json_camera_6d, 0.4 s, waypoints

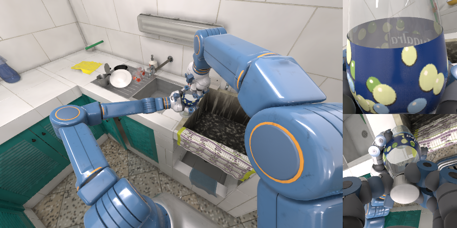R 98 -115 568, -2 34 94, 51 81 -28, 15, tips 0 -18 106, 17 14 107, -19 25 109. L 106 -72 676, 98 -15 10, 18 93 -32, 63, tips 0 44 116, 16 -42 117, -14 -42 117. Camera 1579, 0 -68 -73
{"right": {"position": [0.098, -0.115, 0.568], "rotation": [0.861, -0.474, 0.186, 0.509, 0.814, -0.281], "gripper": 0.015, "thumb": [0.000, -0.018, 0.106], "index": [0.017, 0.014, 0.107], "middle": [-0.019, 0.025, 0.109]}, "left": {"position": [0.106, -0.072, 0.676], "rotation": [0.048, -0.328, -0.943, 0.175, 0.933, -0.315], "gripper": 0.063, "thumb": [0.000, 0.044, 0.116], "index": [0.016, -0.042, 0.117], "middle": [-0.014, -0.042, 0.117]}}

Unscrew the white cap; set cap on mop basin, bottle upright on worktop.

{"right": {"position": [0.098, -0.116, 0.567], "rotation": [0.775, -0.590, 0.226, 0.632, 0.734, -0.248], "gripper": 0.001, "thumb": [0.000, -0.005, 0.095], "index": [0.012, 0.006, 0.102], "middle": [-0.011, 0.008, 0.097]}, "left": {"position": [0.106, -0.073, 0.677], "rotation": [0.047, -0.330, -0.943, 0.178, 0.931, -0.317], "gripper": 0.049, "thumb": [0.000, 0.027, 0.112], "index": [0.016, -0.029, 0.115], "middle": [-0.014, -0.028, 0.115]}}
